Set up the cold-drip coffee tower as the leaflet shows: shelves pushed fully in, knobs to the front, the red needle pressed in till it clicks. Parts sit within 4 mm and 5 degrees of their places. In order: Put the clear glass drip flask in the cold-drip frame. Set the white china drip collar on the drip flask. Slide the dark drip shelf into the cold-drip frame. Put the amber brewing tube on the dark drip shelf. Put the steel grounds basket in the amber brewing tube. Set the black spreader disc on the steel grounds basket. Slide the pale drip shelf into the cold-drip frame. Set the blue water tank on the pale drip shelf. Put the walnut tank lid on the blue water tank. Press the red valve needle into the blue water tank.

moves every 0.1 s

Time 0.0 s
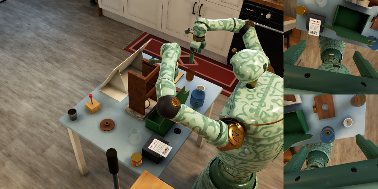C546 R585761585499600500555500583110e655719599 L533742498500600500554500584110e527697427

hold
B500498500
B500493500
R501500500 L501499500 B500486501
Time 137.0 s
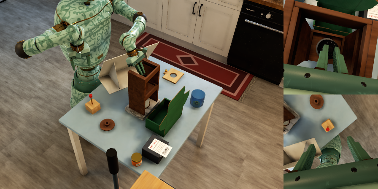C546 R421746544501600500409501459072e353716543 L507776561540587471441501419013e501735647

R496499499500500501500 L505501499499500500500
R499499500
hold
L500500501
L500501502
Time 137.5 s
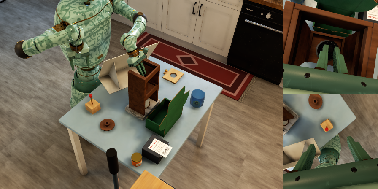C546 R420746544500600501409500459072e352716543 L508776561540587470441500420013e501736648

R500500501 L500502504500499500500
L501503505
L501503505500499500500
L500504503
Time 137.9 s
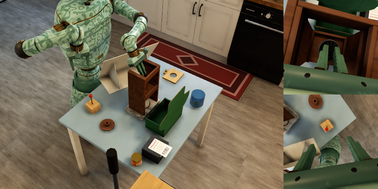C546 R420746544500600501409500459072e352716543 L508777563540587471442500419013e503737649

L500504502
L500505501
L500505501
L500505500
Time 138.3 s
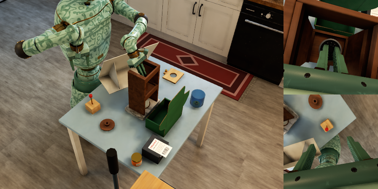C546 R420746544500600501409500459072e353716543 L508780563540587471442500419013e503738649

L500505500
L499505500
L499504501499500500500
L499502501
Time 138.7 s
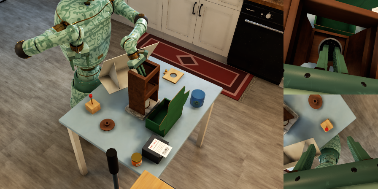C546 R420746544500600501409500459072e353716543 L508782563541586471442500419013e503739649

L500501501
hold
hold
L500500500500500500500
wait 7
L500500500500500500514
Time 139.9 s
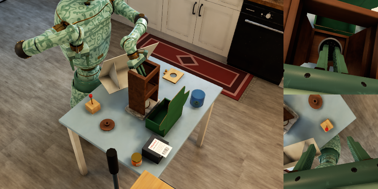C546 R420746544500600500409500459072e352716543 L508782563541586470442500419013e503739649

hold
hold
L499499501
hold
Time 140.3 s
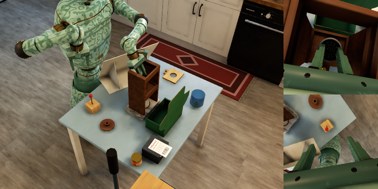C546 R420746544500600501409500459072e353716543 L508782563541586470442500419027e503739649

hold
L500498500
L500492500
L500485501
L500475501
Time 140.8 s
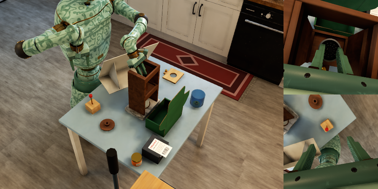C546 R420746544500600501409500459072e353716543 L508779563541586470442500419027e503737649

L500466501500500500517
L500457501
L503454504500502500500
L514461513500508500500
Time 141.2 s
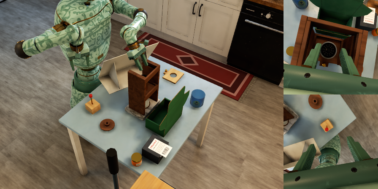C546 R420746544500600501409500459072e353716543 L509762564541586470441500419044e502729649

L525473523500514500500
L533485529500517500500
L534493531500519499500
L533497531500519499500
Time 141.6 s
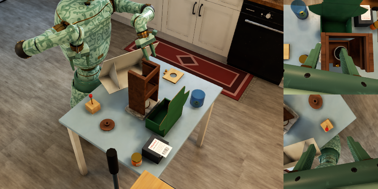C546 R420746544500600501409500459072e353717543 L521754575533586461424500435044e516729663

L533499530499519500500
L533500531499519500500
L533500531500519500500
L532500531500519500500
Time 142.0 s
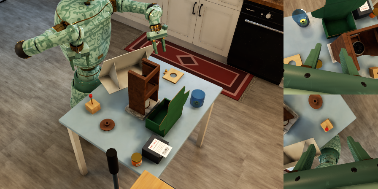C546 R420746544500600501409500459072e352717543 L535754587521586453409500459044e525736679

L532501531500518499500
L531505532499518499500
L528510533499519500500
L525518535500519500500
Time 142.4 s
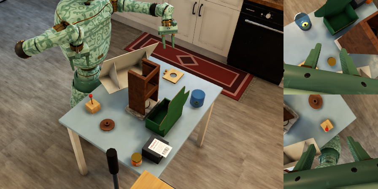C546 R420746544500600501409500459072e352717543 L547756601507585448401499486044e530742692

L522524536500518499500
L517532535500517499500
L512539534500515500500
L506544531500513500500
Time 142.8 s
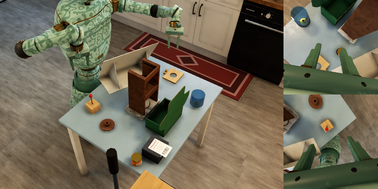C546 R420746544500600501409500459072e352717543 L555769615494585447401500511044e530752704

L502545529500511500500
L501546528500510500500
L501547528500511500500
L501546528500511500500
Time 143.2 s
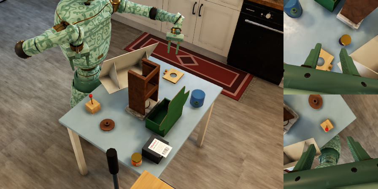C546 R420746544500600501409500459072e352717543 L556789627486585449404500527044e528763714

L501546529500510500500
L501546529499510500500
L501547529500510500500
L501547528500510500500
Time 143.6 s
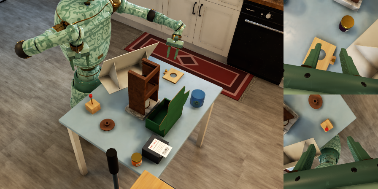C546 R420746544500600501409500459072e352716543 L556809640478584451409500541044e524771722

L501546528500511500500
L501544527500510500500
L501541525500509500500
L501532519500507500500
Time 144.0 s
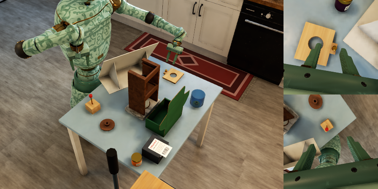C546 R420746544500600500409500459072e352716543 L557828651470584455416500555044e520778724

L501521513500505499500
L500510506
hold
hold
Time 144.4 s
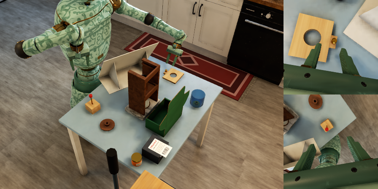C546 R420746544500600500409500459072e352716543 L557833654468584456419500558044e519779724

hold
L496504498
L492509495500500501500
L488514493
